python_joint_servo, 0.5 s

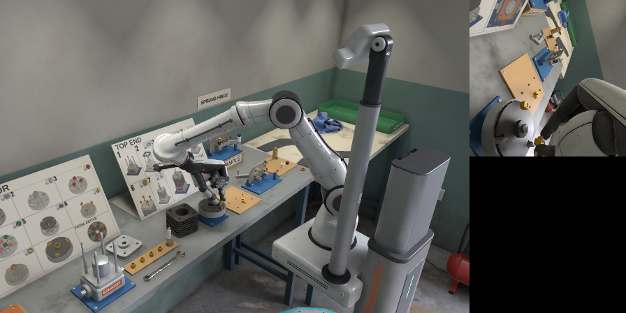R joints -42 31 88 -149 -137 -16, 413 231 99, -52 -17 -84, 22 -97 6, 1, tips 22 51 176, 23 83 178, 9 64 89, -15 61 80, -31 60 72. Torso joints 462. Base. Camera -522 1084 875, 64 -63 -43, -68 -73 5
arm.servo_j([-0.739, 0.536, 1.538, -2.601, -2.395, -0.285])
arm.gripper.move(0.001)
arm.move_thumb(0.022, 0.051, 0.176)
arm.move_index(0.023, 0.083, 0.178)
arm.move_middle(0.009, 0.064, 0.089)
arm.move_ring(-0.015, 0.061, 0.080)
arm.move_little(-0.031, 0.060, 0.072)
torso.move(0.462)
base.move(0.000, 0.000, 0.000)

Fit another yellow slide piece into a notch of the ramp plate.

arm.servo_j([-0.760, 0.632, 1.461, -2.490, -2.596, -0.153])
arm.gripper.move(0.000)
arm.move_thumb(0.023, 0.060, 0.174)
arm.move_index(0.024, 0.075, 0.175)
arm.move_ring(-0.014, 0.061, 0.079)
